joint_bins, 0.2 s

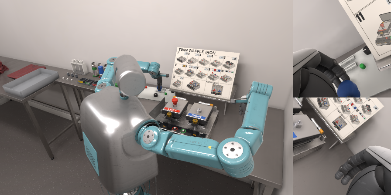R joints 138 71 -109 97 114 -71 -13, 493 -343 291, 0 0 -100, 77 64 0, 34, tips 15 22 125, 23 71 126, 6 71 125. L joints 110 57 -99 116 60 -98 104, 508 325 157, 0 1 -100, -67 -74 -1, 27, tips 16 -27 124, 24 -69 125, 5 -69 125. Torso joints 286. Base. Camera -252 -741 909, 43 72 -54, 82 -56 -9

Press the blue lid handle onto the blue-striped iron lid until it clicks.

128 128 128 128 128 128 128 91 128 128 128 128 128 128 128 128 128 131 100 137 127 141 115 140 33 128 128 128 128 128 128 128 128 128 128 128 128 128
